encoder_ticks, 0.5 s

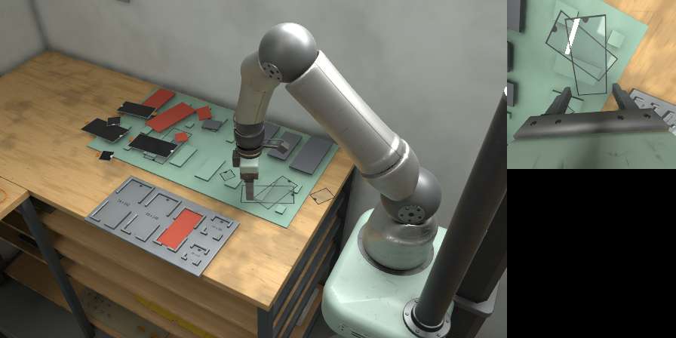R joints -18 38 -34 123 42 31 106, 454 -78 53, 0 0 -100, -45 89 0, 78. Torso joints 590. Base. Camera -19 728 990, 36 -63 -69, -87 -49 -1
1844,2483,1662,3442,2521,2403,3254,78,590,0,0,2048

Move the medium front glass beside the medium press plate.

1876,2520,1703,3437,2561,2367,3227,78,590,0,0,2048
